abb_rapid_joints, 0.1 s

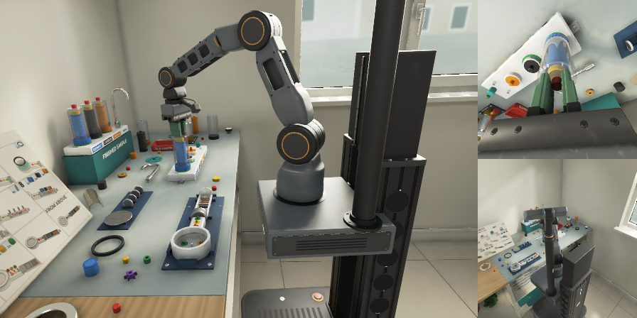R joints 30 17 100 0 63 0, 445 -217 173, 1 0 -100, 50 87 0, 15. Torso joints 444. Base. Camera 243 775 427, -1 -94 -35, -100 2 -4
MoveAbsJ [29.5,16.5,99.9,0.2,62.9,0.3], vmax, fine, tool0;
g_MoveTo 15.4;
Set_torso [444.1];
Set_base [0.0,0.0,0.0];

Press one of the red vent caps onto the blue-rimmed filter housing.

MoveAbsJ [29.5,16.9,100.1,0.3,62.7,0.2], vmax, fine, tool0;
g_MoveTo 0.0;
Set_torso [443.1];
